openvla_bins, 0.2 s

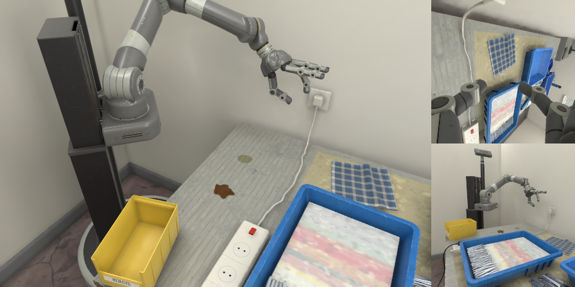R 292 -183 1184, 61 78 13, 62 -37 -69, 56, tips 0 -41 176, 30 125 157, 0 38 178, -30 125 157. Camera 861, 0 -80 -60

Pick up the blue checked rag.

142 142 124 117 100 128 93 128 128 128 128 128 128 128 128 128 128 128 128
